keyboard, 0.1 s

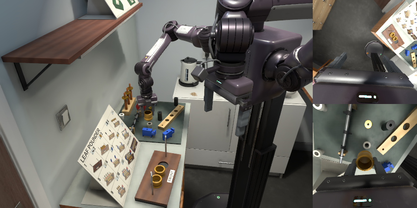R -80 795 1196, 0 100 0, 97 0 25, 49. L 154 355 506, 0 100 0, -45 0 90, 110. Base. Camera 930, -2 52 85, 100 4 0

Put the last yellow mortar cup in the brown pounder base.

R> a4 s24 x2
